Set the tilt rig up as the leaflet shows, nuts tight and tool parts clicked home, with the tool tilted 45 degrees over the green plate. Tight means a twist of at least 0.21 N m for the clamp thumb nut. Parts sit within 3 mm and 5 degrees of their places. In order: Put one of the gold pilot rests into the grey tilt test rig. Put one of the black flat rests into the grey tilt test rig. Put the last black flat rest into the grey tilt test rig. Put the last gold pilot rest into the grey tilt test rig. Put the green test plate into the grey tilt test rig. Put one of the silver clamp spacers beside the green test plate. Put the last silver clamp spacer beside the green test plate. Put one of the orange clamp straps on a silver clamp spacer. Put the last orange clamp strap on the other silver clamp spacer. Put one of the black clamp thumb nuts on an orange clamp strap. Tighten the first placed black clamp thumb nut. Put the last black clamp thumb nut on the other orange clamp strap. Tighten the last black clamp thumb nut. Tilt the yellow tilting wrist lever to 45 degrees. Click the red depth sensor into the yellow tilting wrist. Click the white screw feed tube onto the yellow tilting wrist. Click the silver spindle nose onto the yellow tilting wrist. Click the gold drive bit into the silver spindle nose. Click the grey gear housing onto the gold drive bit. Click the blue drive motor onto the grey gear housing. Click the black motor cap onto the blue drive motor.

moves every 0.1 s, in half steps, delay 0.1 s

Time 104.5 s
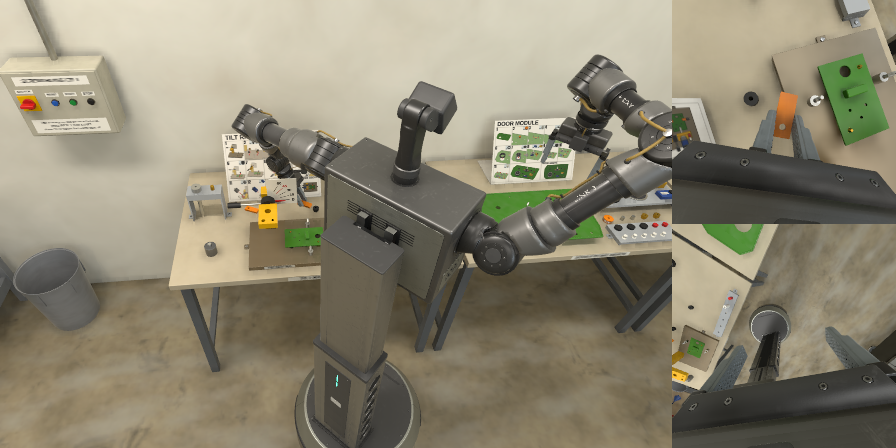C545 R653675481500600500578500438110e655611417 L469814591546587480460500408023e430700567

hold
L502486496501510502500
L501474492503520503500
L504468483504532505500
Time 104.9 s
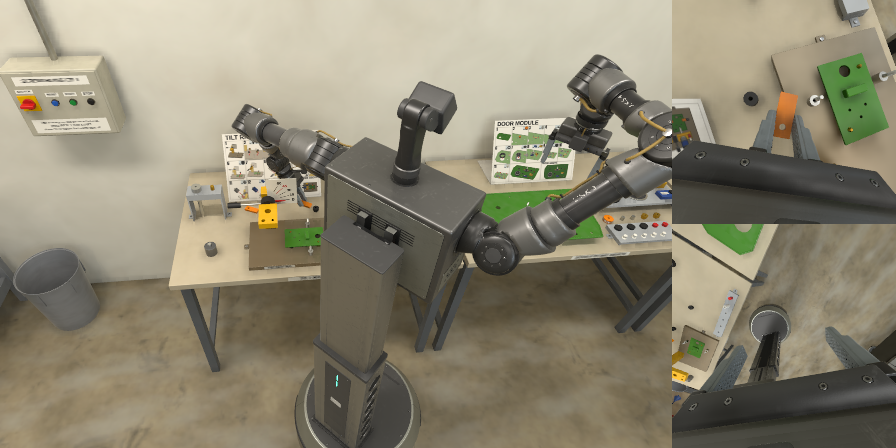C545 R654675480500600500578500438110e655611417 L470812591544587479456500410023e429699567

L508468472504542505500
L512472461504554505500
L514478455501562504500
L515488449500568503500
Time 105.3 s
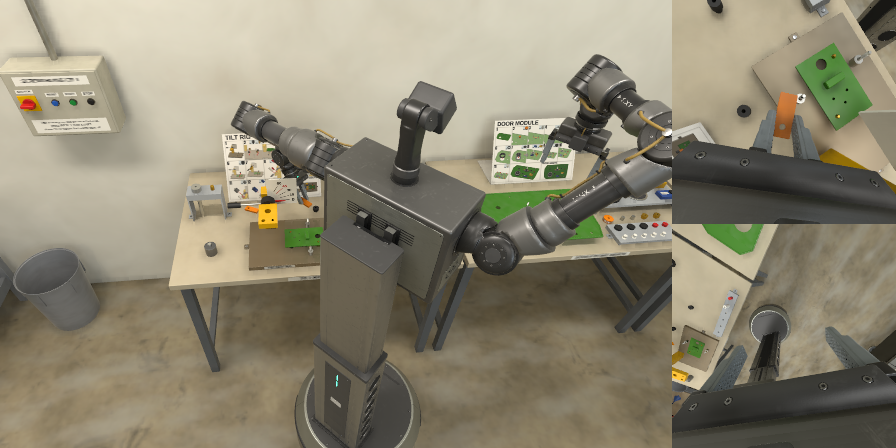C545 R653675480500600500578500438110e655611417 L471806585533589469430501429023e430697568

L515498449496568501500
L515510452494562499500
L514520457493556498500
L509530470493546498500
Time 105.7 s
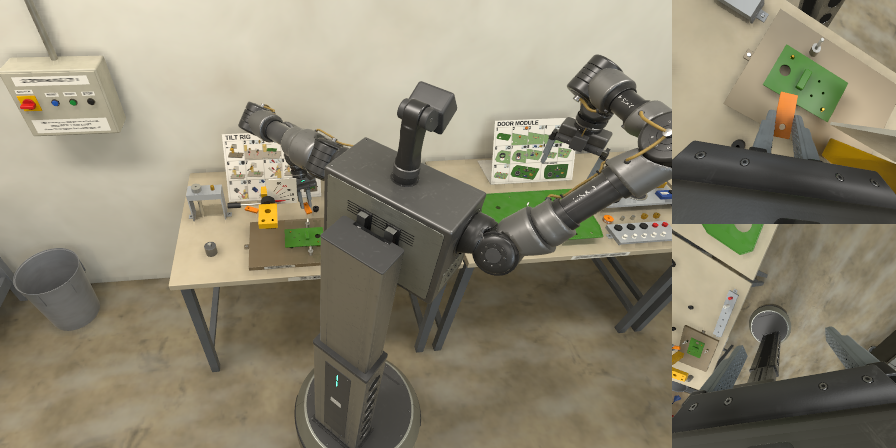C545 R654675481500600500578500438110e655611417 L474806575515588456405500468023e437702573

L504536483493534498500
L501532492497518500500
L500522497
L500510500
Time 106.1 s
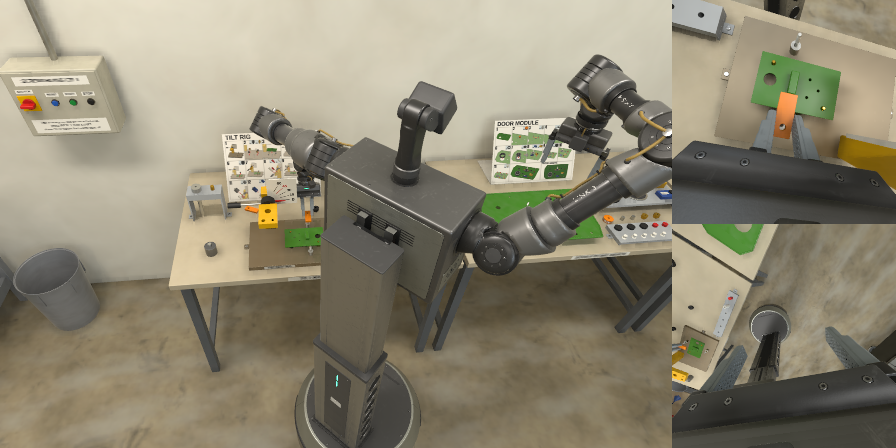C545 R654675481500600500578500438110e655611417 L475813571506587450401500488023e443707576

L500504500
hold
hold
hold
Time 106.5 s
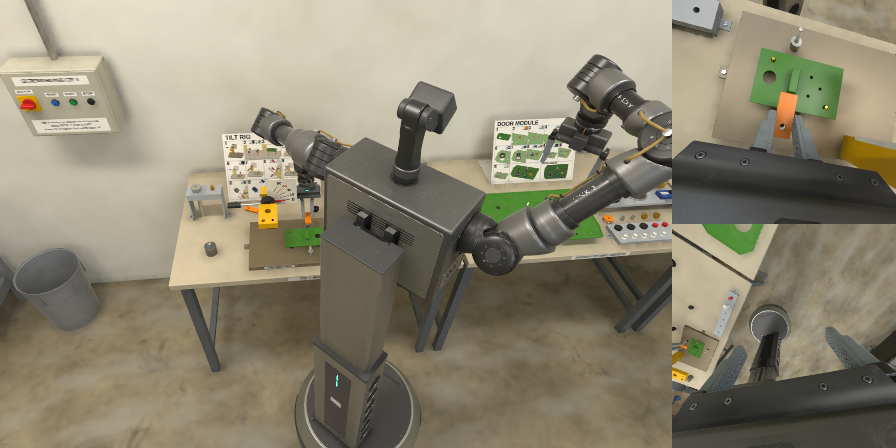C545 R653675480500600500578500438110e655611417 L475814571506587451401500488023e443708576

L500502500
L499506498
L499510498
L499510498500498500500
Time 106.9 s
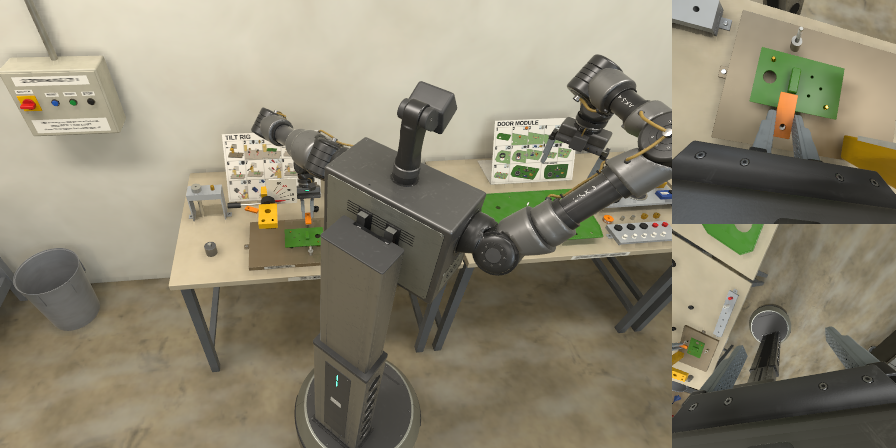C545 R653675481500600500578500438110e655611417 L475815571506587451401500488023e444709576

L500510500
L500510500
L500510500
L500512500
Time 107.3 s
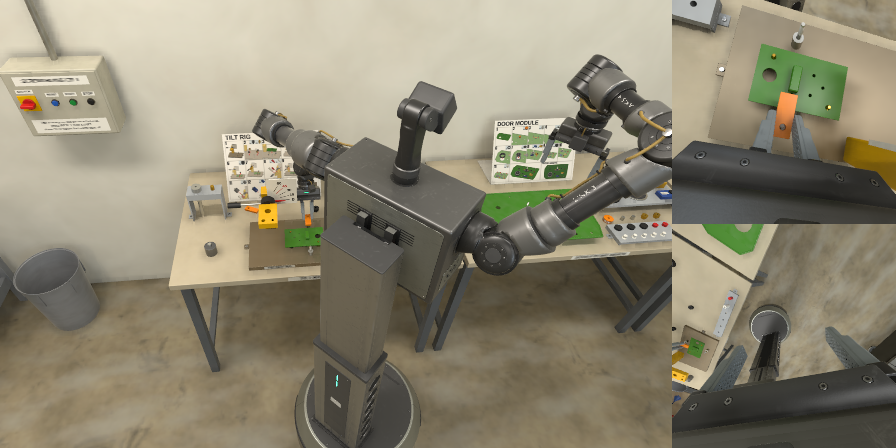C545 R654675480500600500578500438110e655611417 L475817571506587450401500487023e444709576

L500500500
hold
hold
hold
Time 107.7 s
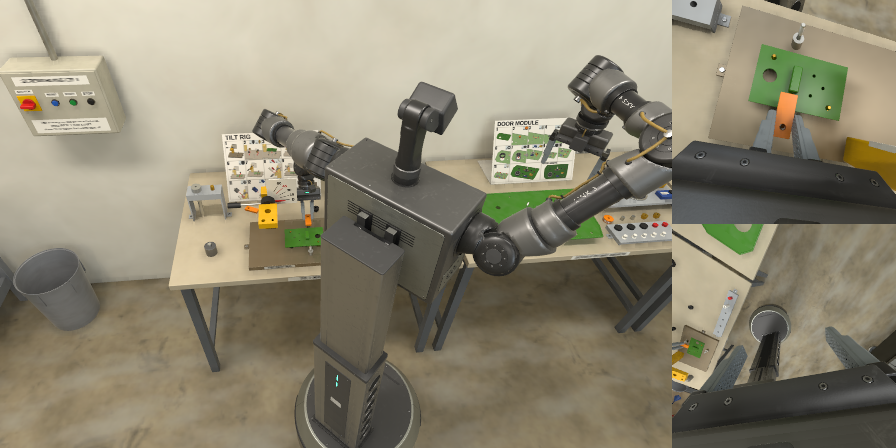C545 R654675481500600500578500438110e655611417 L475817571506587450401500487023e444710576

hold
hold
L498490501
L498484501
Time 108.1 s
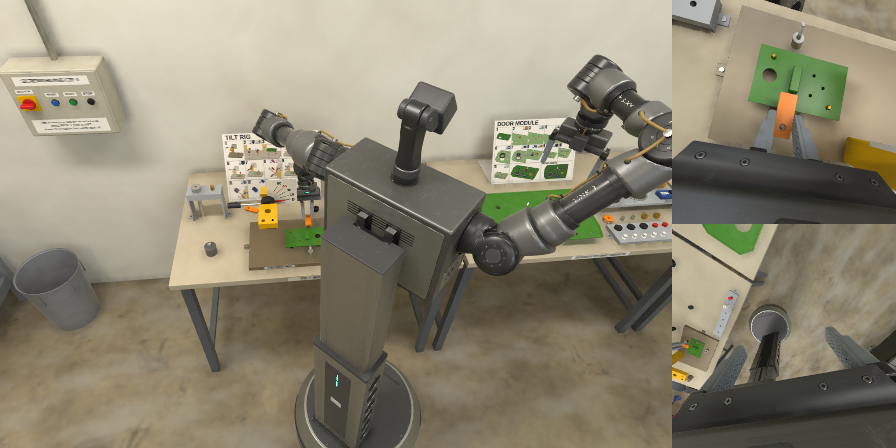C545 R654675480500600500578500438110e655611417 L475817571506587451401500487023e444709576

L498486501
hold
hold
hold
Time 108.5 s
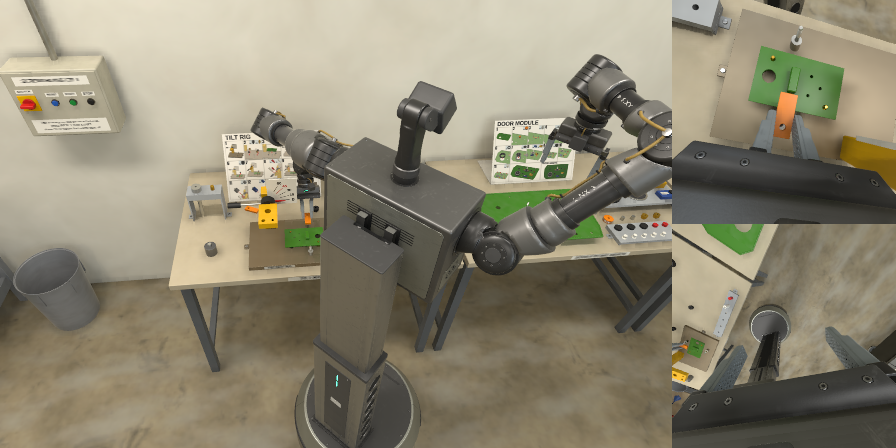C545 R653675480500600500578500438110e655611417 L475815571506587451401500487023e443708575

L500500500
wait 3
L502500499
L502504499499502498500
L502508499
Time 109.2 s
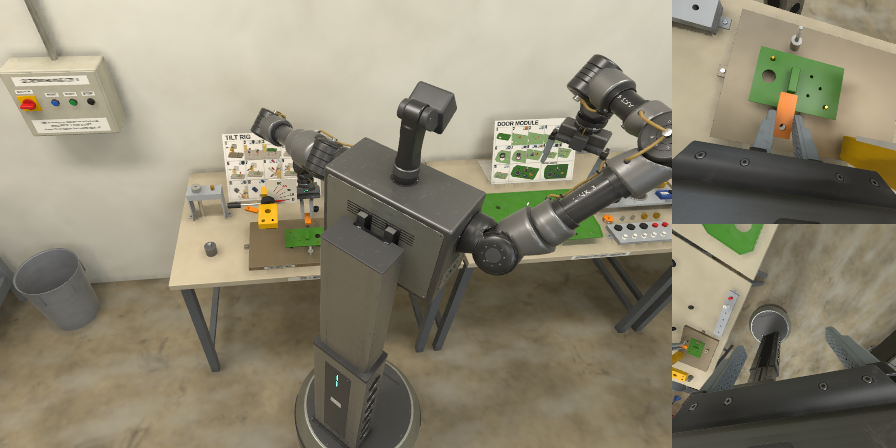C545 R653675480500600500578500438110e655611417 L475815571506587451401500487023e443708575

L500510500
L500510500
L500510500
L499510498
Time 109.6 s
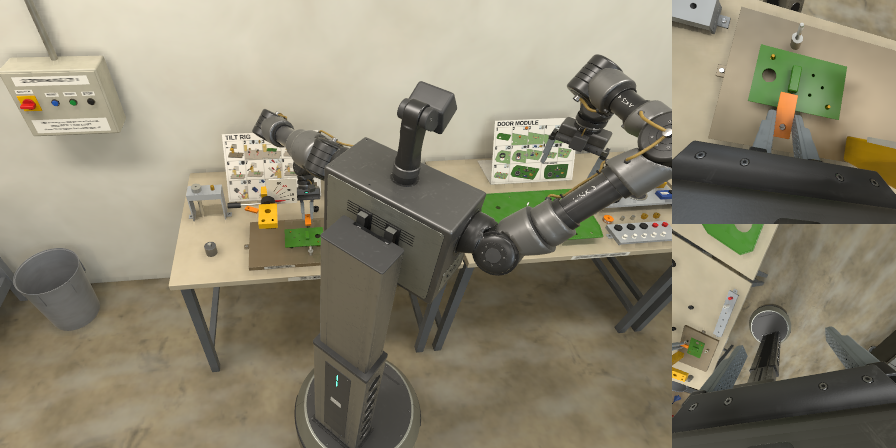C545 R654675481500600500578500438110e655611417 L475817571506586450401501488023e444710576

L500500500
hold
hold
hold
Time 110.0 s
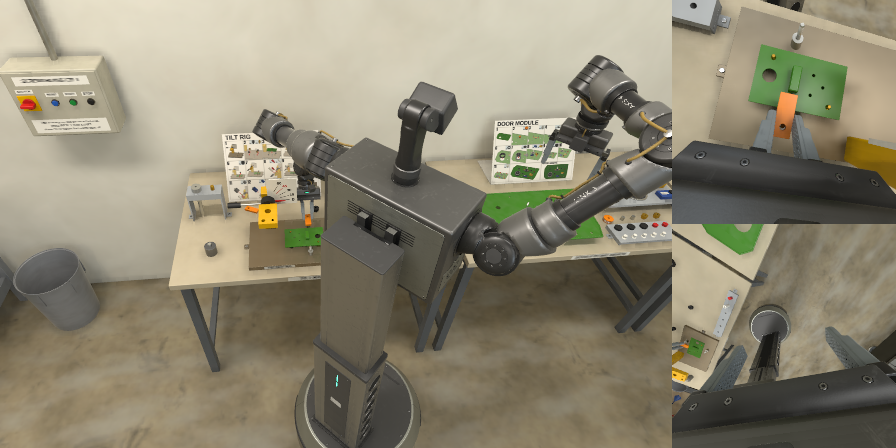C545 R654675480500600500578500438110e655611417 L475817571506586450401501488023e444710576

hold
hold
L499502498
L499504498
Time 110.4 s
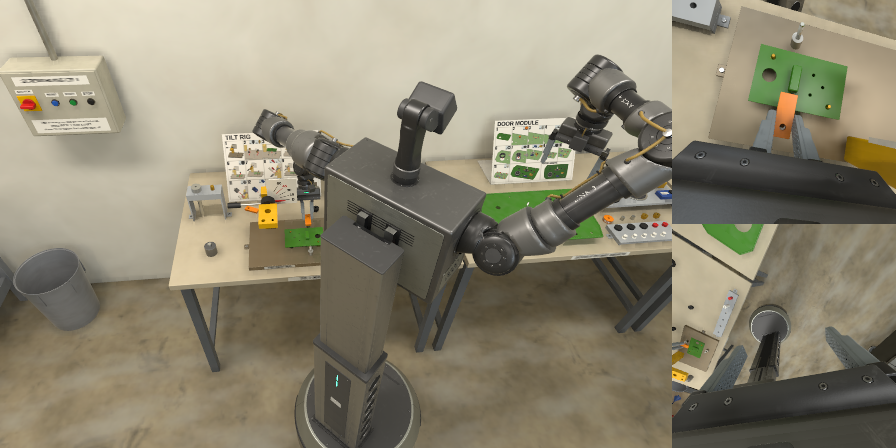C545 R654675480500600500578500438110e655611417 L475817571506586450401501488023e444710576

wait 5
L499506498
hold
L500504500
hold
L500504497
L497504497
hold
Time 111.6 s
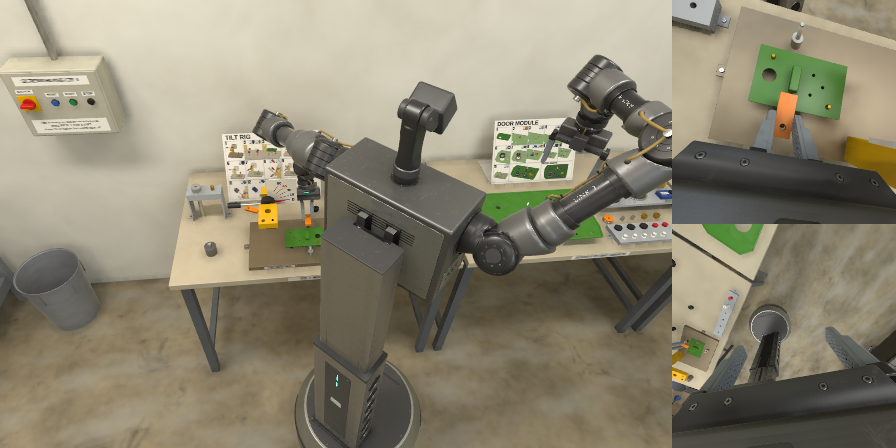C545 R654675480500600500578500438110e655611417 L475817571507587450401501488023e444710576

L497504500
hold
hold
L497504503
L500504503
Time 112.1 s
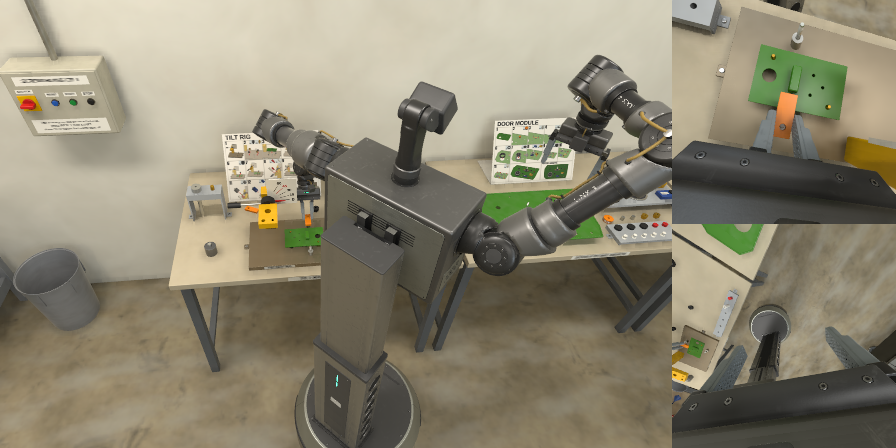C545 R654675480500600500578500438110e655611417 L475817571507586450401501488023e444710576

L501506502
L503504500
L504504499
L506504498
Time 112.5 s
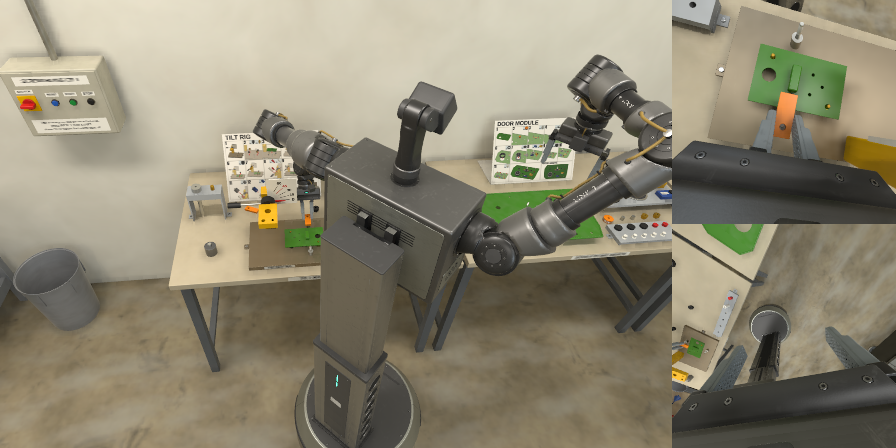C545 R653675480500600500578500438110e655611417 L475817572506586450401500488023e445710576

L506504495
hold
L500504497
hold
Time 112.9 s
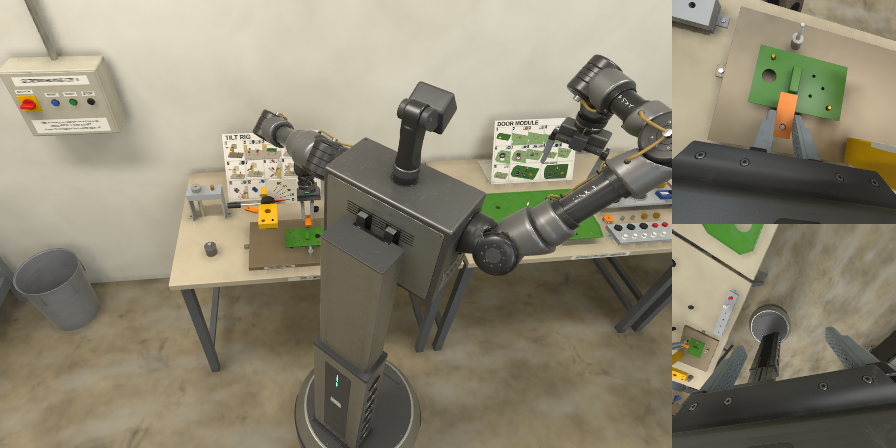C545 R653675480500600500578500438110e655611417 L475818571506586450401500488023e444710576

L503502500
L503502500
L502504499
L500504500500500500500
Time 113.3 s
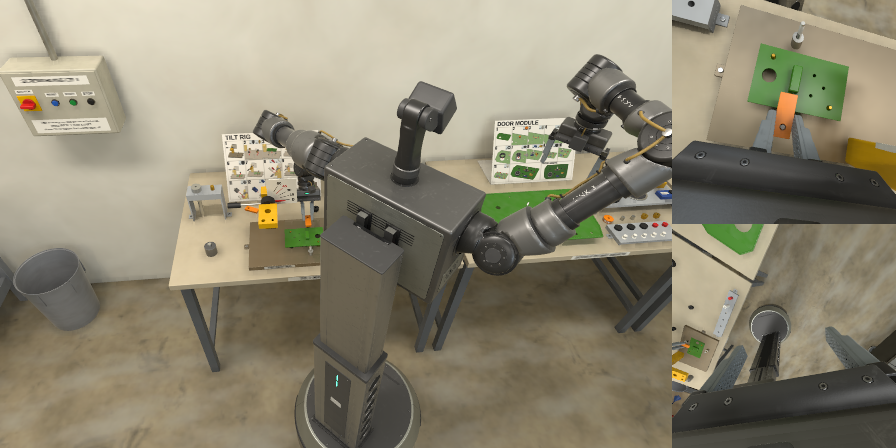C545 R653675480500600500578500438110e655611417 L475818571506586450401500488023e445710576

L500506500
L500506500
L502506499
L500504500
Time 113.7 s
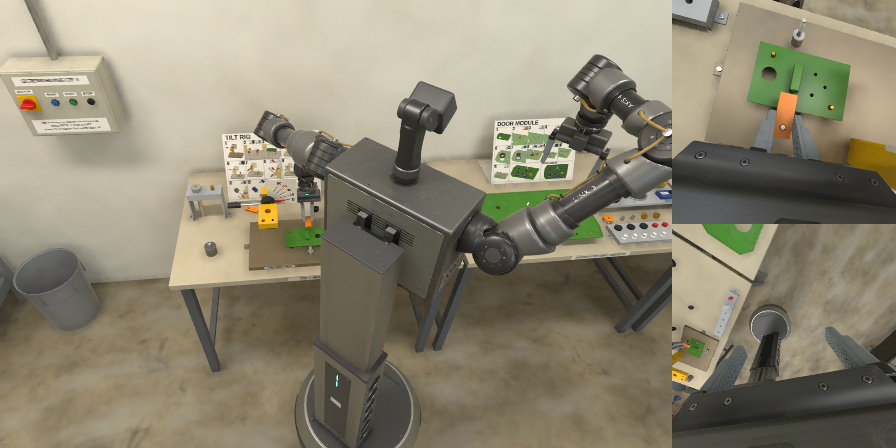C545 R654675481500600500578500438110e655611417 L475819571506586450401500488023e445711576

L500504500
L500506500501500502500
L500506500
L500506500
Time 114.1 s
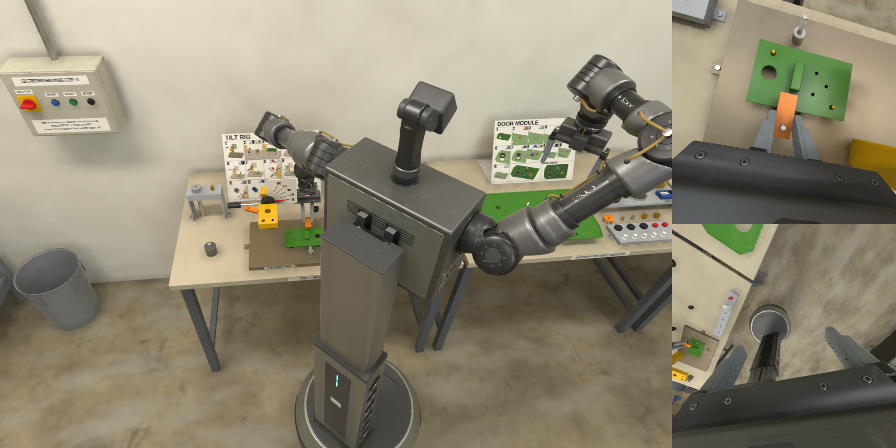C545 R653675480500600500578500438110e655611417 L475821571505587450401499488023e446712576

L500506500
L500506500
L500504500
L502504499
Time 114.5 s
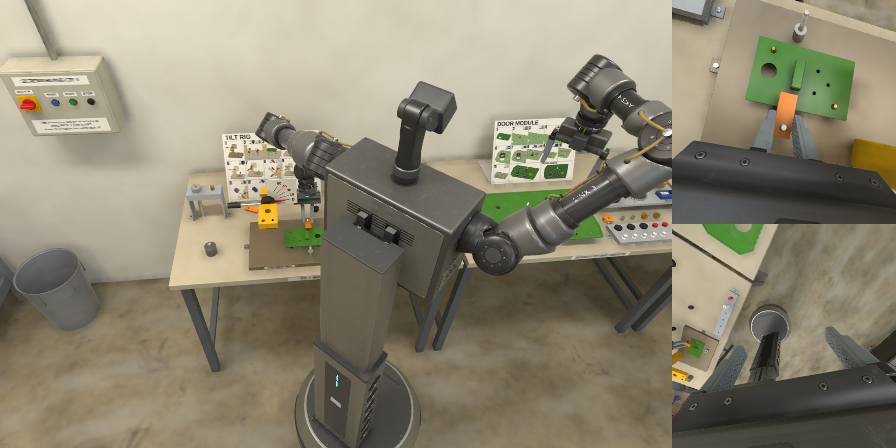C545 R653675481500600500578500438110e655611417 L475822571505587451401499488023e447713576

L502506499
L500506500
L500506500
L500506500
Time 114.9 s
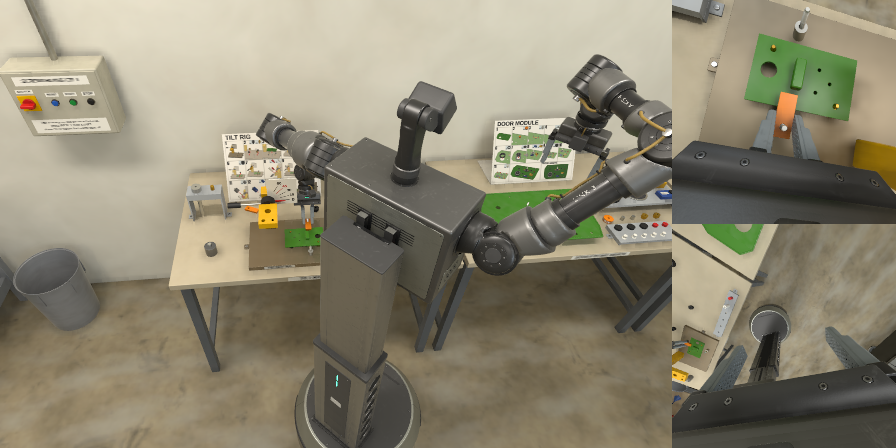C545 R653675480500600500578500438110e655611417 L475823571505587451401499488023e447714576

L500504500
L500504500
L500506500
hold
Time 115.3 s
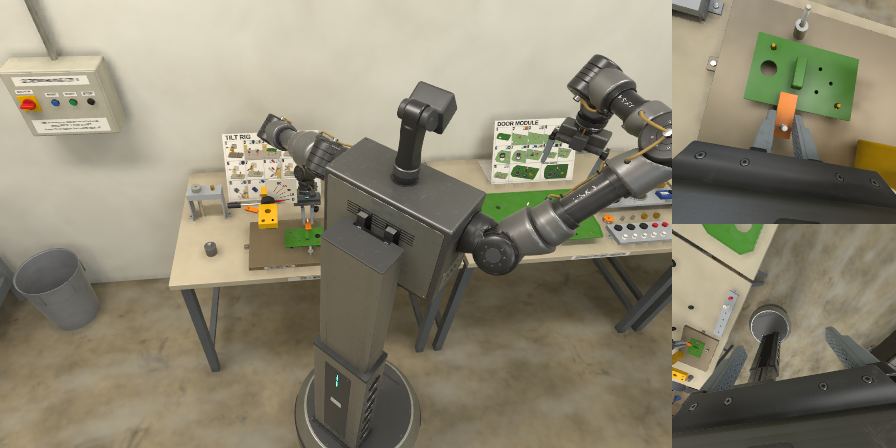C545 R654675480500600500578500438110e655611417 L475824571505587450401500488023e448714576

L500508500
L500508500498500501500
hold
L500506500
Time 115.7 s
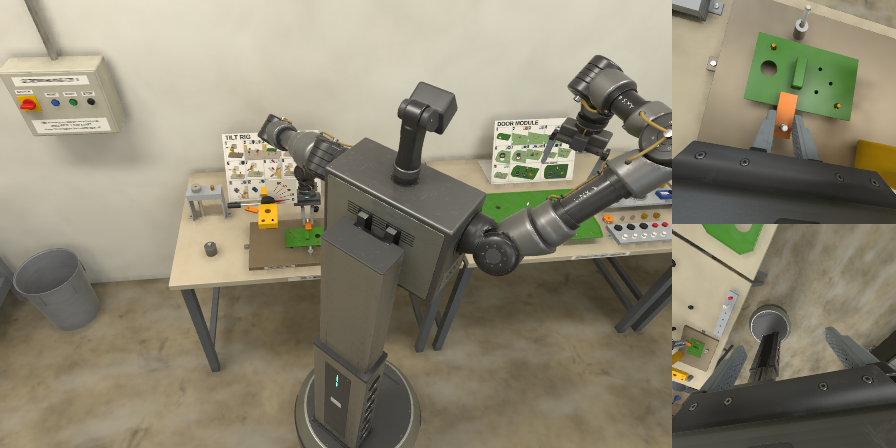C545 R654675480500600500578500438110e655611417 L475824571505586450401499488023e448715576

hold
L499506498
L498500501
hold
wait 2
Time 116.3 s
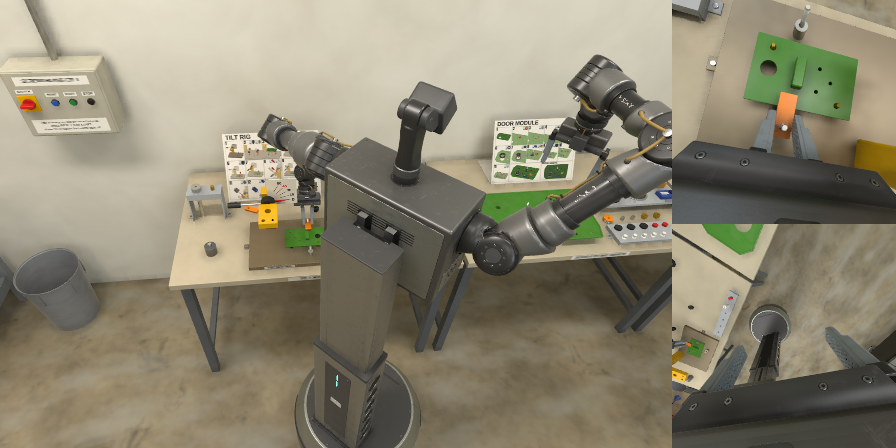C545 R654675480500600500578500438110e655611417 L475824571505586450401499488023e448715576

hold
hold
L501502502502498499500
hold
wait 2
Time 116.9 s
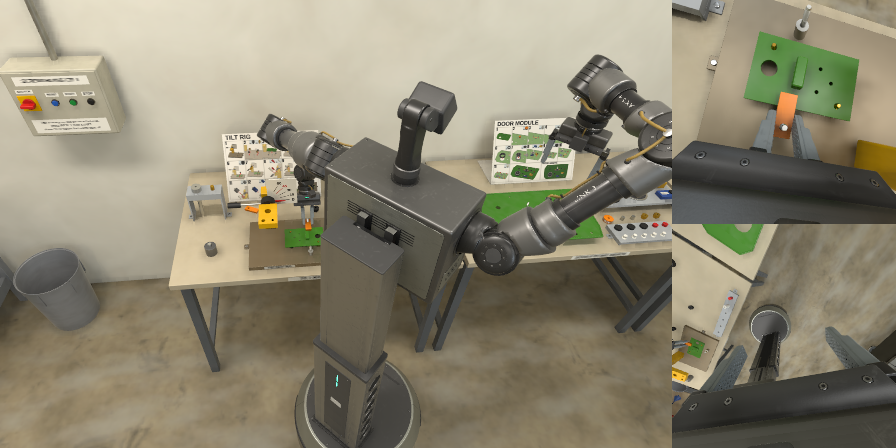C545 R654675480500600500578500438110e655611417 L475824571506586450401500487023e448714576

hold
L500500500
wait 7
L500500500500500500515
L500500500500500500510
hold
hold
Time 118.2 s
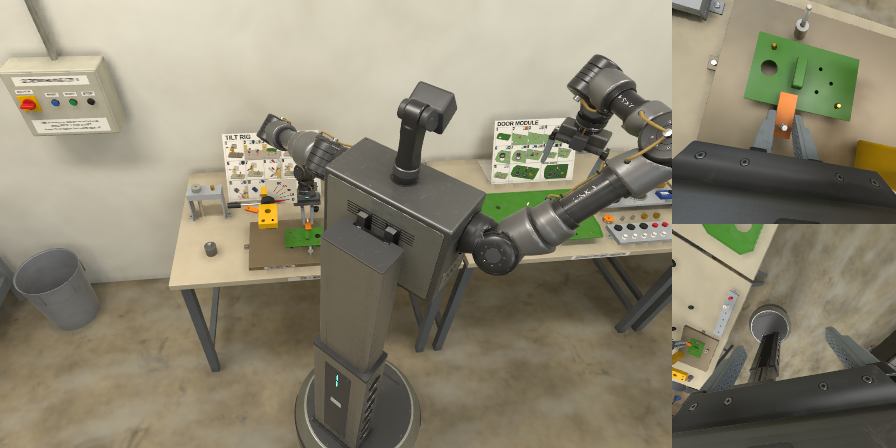C545 R654675480500600500578500438110e655611417 L475824571506587450401500487023e447714576

hold
hold
L500498500
L501484502
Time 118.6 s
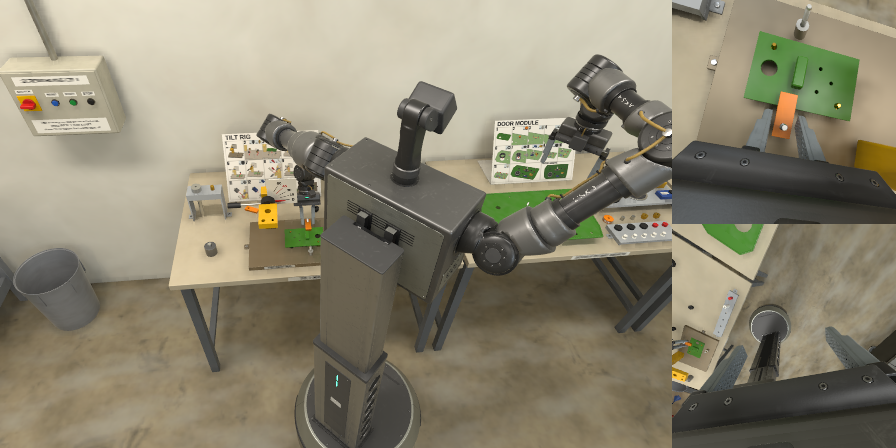C545 R653675480500600500578500438110e655611417 L475824571506587450401500487033e447714576

L496470508502504496500
L484466531507516489500
L469472554510530484507
L451476566515544480500
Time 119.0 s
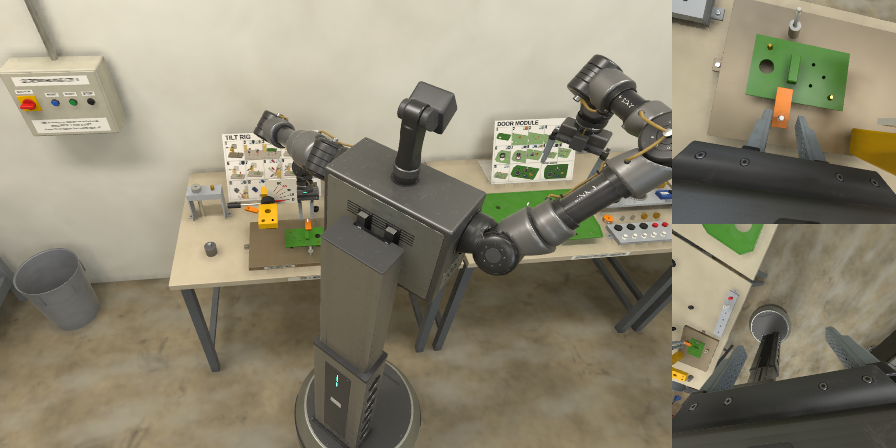C545 R654675480500600500578500438110e655611417 L472818577507588453400507498033e445710576

L438482564518552478500
L430488560519558476500
L432494550519558476500
L430496544519558479500
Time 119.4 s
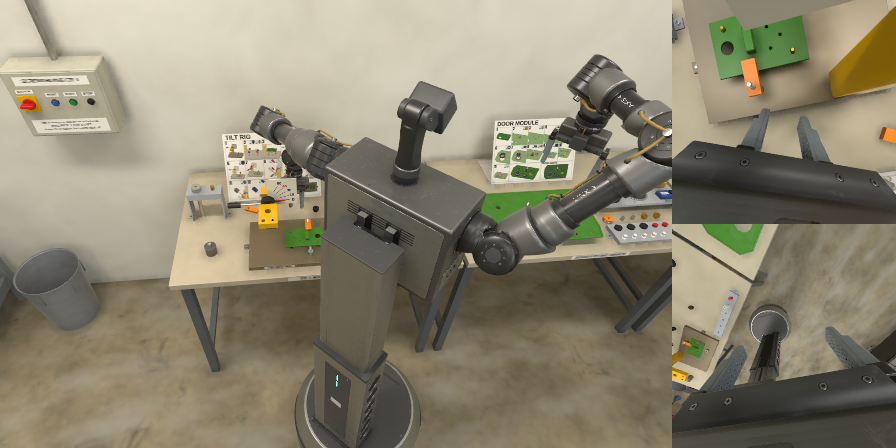C545 R654675481500600500578500438110e655611417 L458815590505593463410520539040e441705575

L433498542519558482500
L434500539520560484500
L434502536519560485500
L431502533518562488500
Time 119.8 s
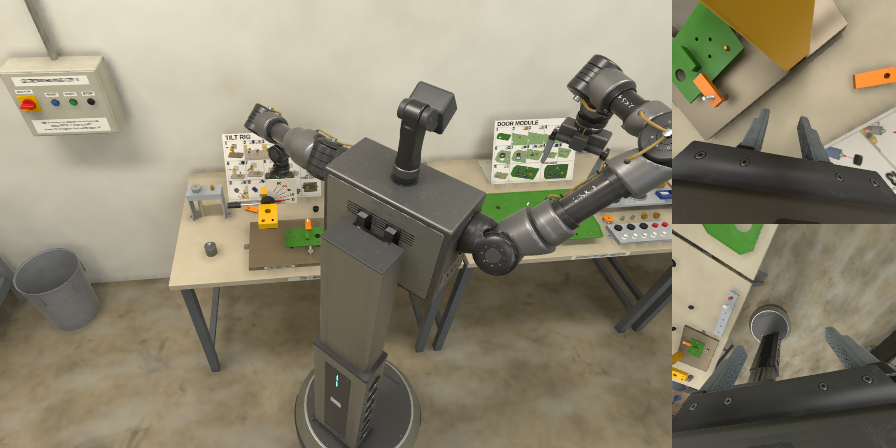C545 R654675480500600500578500438110e655611417 L444815598504596474438523575040e438703573

L430504531518560488500
L428506528520562489500
L426508527519562492500
L422510525518562493500
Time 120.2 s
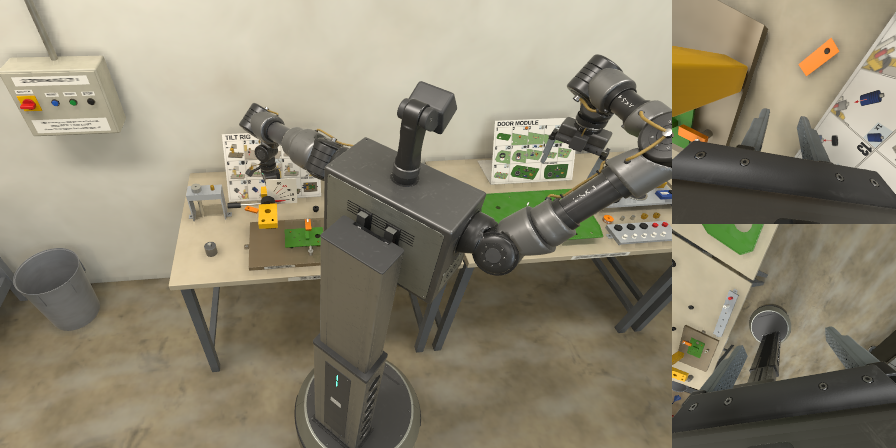C545 R653675480500600500578500438110e655611417 L431816603502599484473516595040e435702571

L420514519517560496500
L418522508516558497500
L424528492514554499500
L448532478513542500500
